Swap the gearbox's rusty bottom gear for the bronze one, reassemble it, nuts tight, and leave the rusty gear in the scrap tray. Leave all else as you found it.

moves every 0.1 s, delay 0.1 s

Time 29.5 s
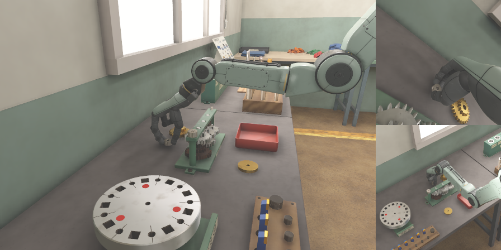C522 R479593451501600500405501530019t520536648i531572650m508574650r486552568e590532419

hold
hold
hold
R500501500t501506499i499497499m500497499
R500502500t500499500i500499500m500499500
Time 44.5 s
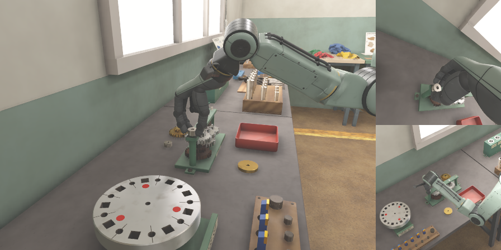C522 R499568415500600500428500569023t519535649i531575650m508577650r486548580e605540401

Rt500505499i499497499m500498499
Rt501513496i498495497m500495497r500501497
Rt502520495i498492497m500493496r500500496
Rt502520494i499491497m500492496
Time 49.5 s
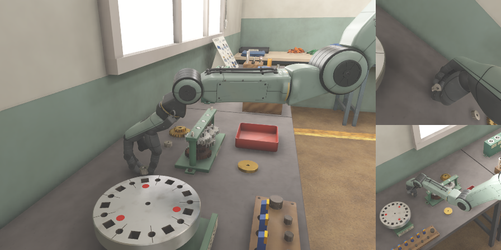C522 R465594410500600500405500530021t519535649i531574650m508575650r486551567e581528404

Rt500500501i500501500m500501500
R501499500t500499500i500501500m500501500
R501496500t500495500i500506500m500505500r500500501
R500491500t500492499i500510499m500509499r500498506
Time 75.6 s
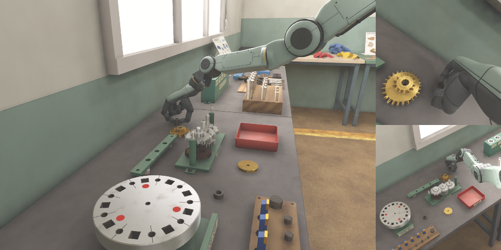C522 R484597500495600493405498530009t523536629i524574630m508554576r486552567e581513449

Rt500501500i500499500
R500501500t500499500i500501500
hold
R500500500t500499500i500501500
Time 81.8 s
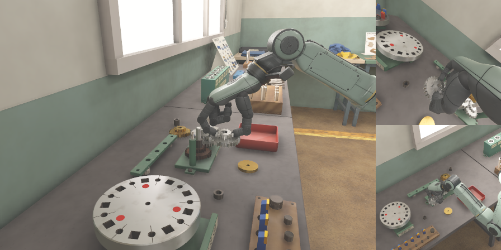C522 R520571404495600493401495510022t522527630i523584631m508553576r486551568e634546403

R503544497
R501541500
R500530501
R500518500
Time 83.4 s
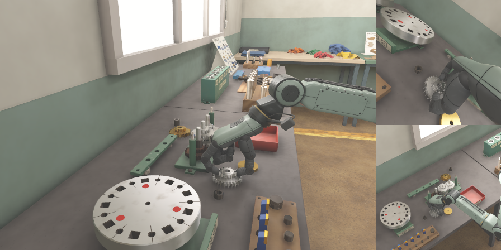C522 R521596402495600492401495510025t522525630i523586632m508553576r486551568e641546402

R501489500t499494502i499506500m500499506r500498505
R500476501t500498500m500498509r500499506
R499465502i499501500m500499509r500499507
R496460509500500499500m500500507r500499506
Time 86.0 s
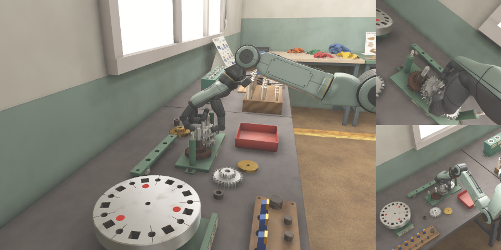C522 R507583444496600492400497510027t522524629i522588630m508553589r486549580e616543414

Rt500499500i499500500
Rt501507498i501493498m500500498r500500498
Rt501515495i502486494m500500496r500500496
Rt502521493i503481491
Rm500500496r500500496
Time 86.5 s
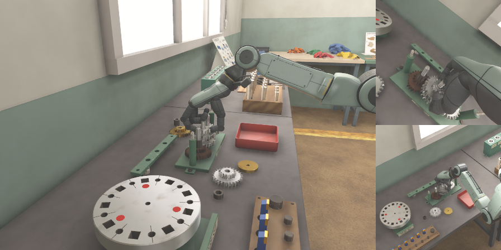C522 R507583444496600492401497510023t522527628i522584630m508553587r486549577e616543414

Rt502521493i504480491m500500496r500500497
Rt501521493m500500496r500500497
Rm500500496r500501497
R500499499
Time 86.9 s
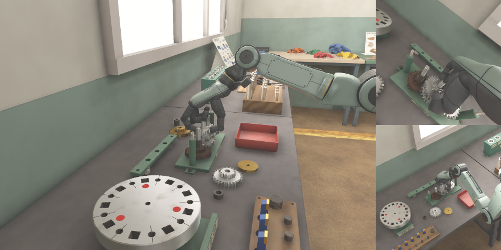C522 R508583444496600492401497510023t523527629i523585630m508553582r486549573e616543414

R500494499500500501500m500500496r500501497
R500487499500500502500
R500481499m500501497r500501497
R500479499
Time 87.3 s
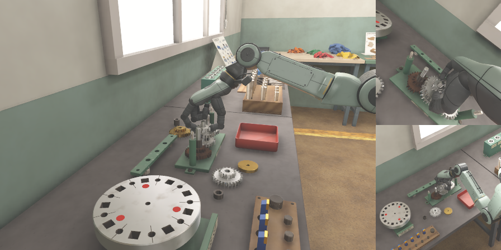C522 R508581444495600492401496510023t523527629i523585631m508553577r486550570e617543414

R500479500
R500481500r500501499
R500481500
R501479502
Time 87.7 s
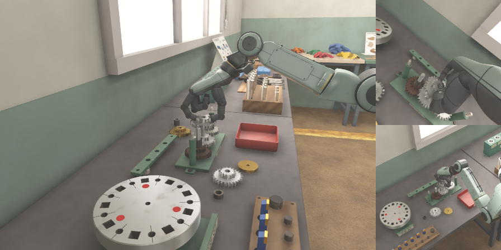C522 R508573443495600492401495510023t521527630i523584631m508554576r486551568e616543414

R506478510
R512480520
R520488533
R526495543
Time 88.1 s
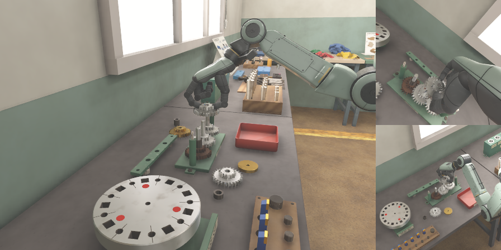C522 R511564450494600492401495510023t522528630i523584631m508554576r486552568e614542417

R528499547
R528499547
R528499547
R528499547
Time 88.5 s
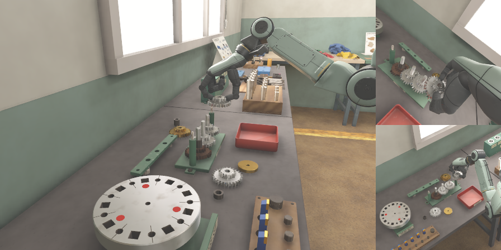C522 R524564470494599492401495510023t522527630i523584631m508554576r486552568e617542423

R528500545
R526502543
R522513536
R517525528
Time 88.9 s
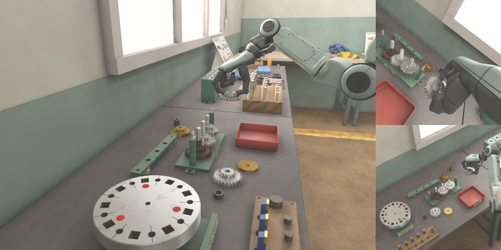C522 R536566490494599492401495510023t521527630i523584631m508554576r486552567e618540431

R510537516
R504544507
R501545501
R500541499
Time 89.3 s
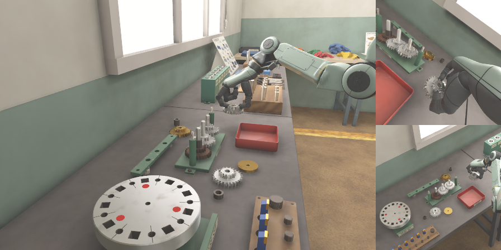C522 R540584496495599491401496510023t522527630i523584631m508554576r486552567e620540433

R500529499
R500517499
R500507499
hold
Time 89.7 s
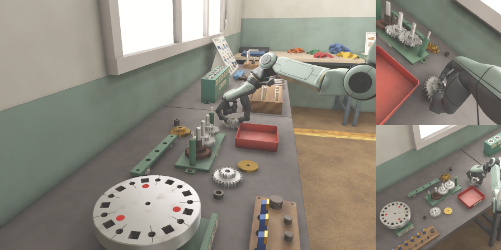C522 R540595497495600492401496510023t522528630i523584631m508554576r486552567e621540432

Rt504521491i503480491m500500499
hold
hold
R500500499t501511496i501490496
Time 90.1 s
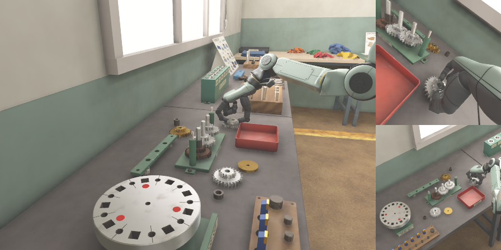C522 R540596496495600492401496510023t523528630i523584631m508554576r486552567e621540431

R500501499t499500500i500499500m500500501
Rt499499500i500501500
Rt499499500
Rt499499500i500501500
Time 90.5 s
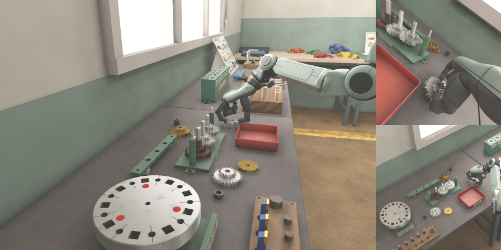C522 R540596496495600492401495510025t522526630i523586631m508554576r486552567e621540431

Rt499499500
R500496500t499495500i500505499r500500501
R501490500i499505499m500499506r500498505
R501478500t500497499m500500507r500497508
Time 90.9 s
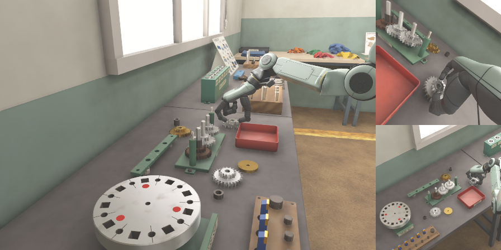C522 R540595496495600492401495510029t521523630i523589631m508554577r486551568e621540431

R500467500t500500499i499500500m500500507r500497508
R498460497t501501499m500500507r500499506
R495458492m500499506r500500504
R490464483499499499500
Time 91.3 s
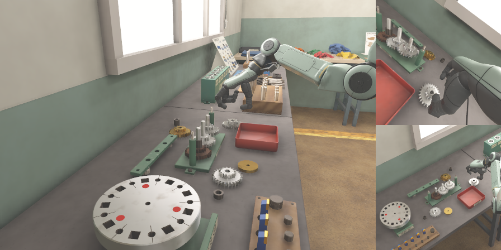C522 R539580495494600492401495510031t522522629i522590630m508553586r486548577e621540432

R485472473r500500502
R481481465500499499500m500500501
R478489459
R476492456499498500500
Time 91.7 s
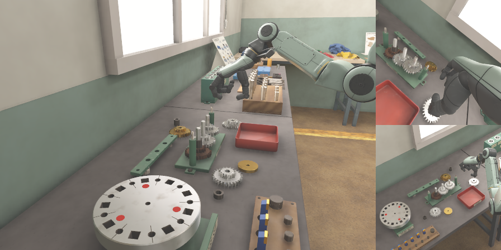C522 R532569482496600492400497509030t522522629i522590630m508552589r486548580e618541429

R475492455499498500500
R476492456
R476493455499498500500
R476492455
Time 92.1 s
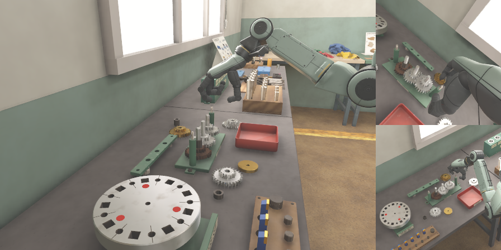C522 R521565463497600492400497507030t522522629i522590630m508552590r486548580e617542422

R475492455500499500500
R476492456500499500500
R477494458
R479502461499498501500
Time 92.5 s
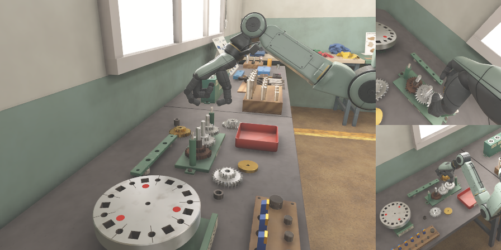C522 R510562443498600492400498505030t522522629i522590630m508552590r486548580e613542417

R481512466
R488526477
R494538488500499500500
R498543496
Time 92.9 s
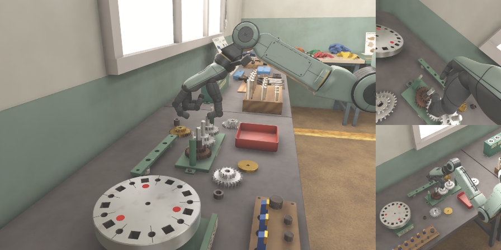C522 R503570430498600491400498503030t522522629i522590630m508552590r486548580e611542413

R500541500500500501500
R501532501
R502521501
R501510501
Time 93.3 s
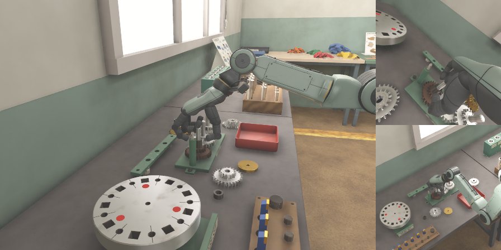C522 R503585429498600491400498502030t522522629i522590630m508552590r486548580e615543411

hold
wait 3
R501501501t500504500i500497500
R501503501t500505500i501495500
Ri501495500
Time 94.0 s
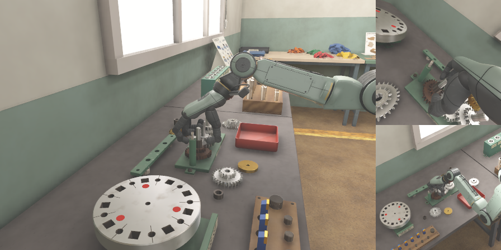C522 R503587430497600491400497503029t522523629i522589630m508552590r486548580e615543411

Rt500503500i501495500
Rt500503500i500495500
Rt500503500i500495500
Rt500503500i500495500
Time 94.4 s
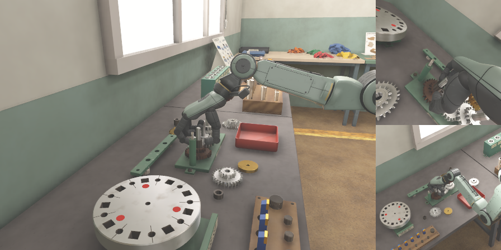C522 R503587430497600491400497503021t522528629i523583630m508552590r486548580e616543411

Rt500503500i500495500
Rt500503500i501495500
Rt500503500i501495500
Rt500503500i501495500
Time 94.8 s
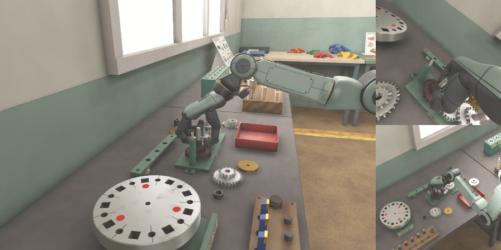C522 R503587430497600491400497503014t522532629i523576631m508552590r486548580e616543411

Rt500504500i499500500
R501500500t500501500i500499500
Rt500501499i500497499m500500499r500500499
Rt500502498i501494497m500500496r500500497
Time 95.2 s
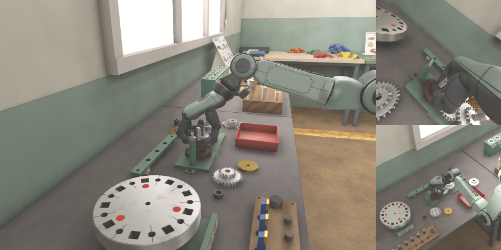C522 R503587430497600491400497503010t522535629i524575631m508552590r486548580e616543411

Rt500504498i501493497r500500496
Rm500500496
Rt500505499i501493498m500500496r500500496
Rm500500496
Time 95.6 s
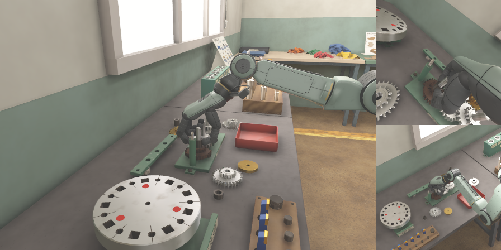C522 R503588430497600491400497503009t522536628i524574630m508553585r486548576e616543411

Ri501493497m500500496r500500497
Rm500500496r500501497
hold
Rm500500497r500501497
